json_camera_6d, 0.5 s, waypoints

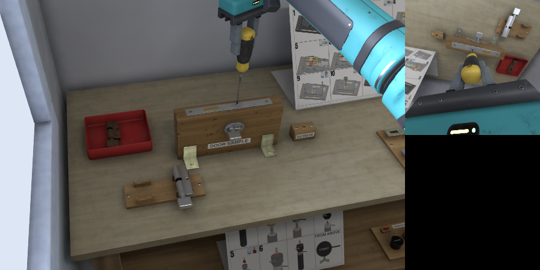R 86 -190 952, -2 74 68, -78 41 -47, 32. Base. Camera 800, 2 -73 -68
{"arm": {"position": [0.086, -0.190, 0.952], "rotation": [0.626, 0.538, -0.564, -0.779, 0.410, -0.474], "gripper": 0.032}, "base": [0.000, 0.000, 0.000]}

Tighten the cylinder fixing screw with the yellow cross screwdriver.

{"arm": {"position": [0.085, -0.188, 0.953], "rotation": [0.118, 0.669, -0.734, -0.993, 0.068, -0.097], "gripper": 0.022}, "base": [0.000, 0.000, 0.000]}
